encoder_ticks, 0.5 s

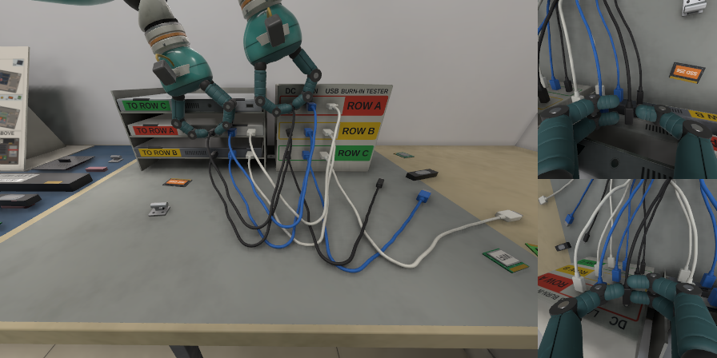R joints 120 29 -90 73 93 -97 -28, 550 -45 141, 9 -35 -93, -8 93 -35, 4, tips 0 -12 130, 12 8 129, -12 10 131. L joints 91 55 -62 89 93 -78 -40, 558 111 93, 4 -30 -95, 4 95 -30, 19, tips 0 19 129, 12 -18 131, -12 -17 130. Torso joints 429. Base. Head 0 29. Camera 192 0 191, 88 0 -48, 0 -100 0
3413,2380,1028,2874,3104,940,1726,4,0,-12,130,12,8,129,-12,10,131,3079,2674,1348,3062,3106,1164,1596,19,0,19,129,12,-18,131,-12,-17,130,429,0,0,2048,2047,2374

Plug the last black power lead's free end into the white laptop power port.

3413,2370,1028,2841,3099,941,1702,0,0,9,114,12,-7,120,-12,-9,119,3079,2672,1348,3058,3107,1164,1593,20,0,20,130,12,-18,131,-12,-17,130,429,0,0,2048,2049,2374
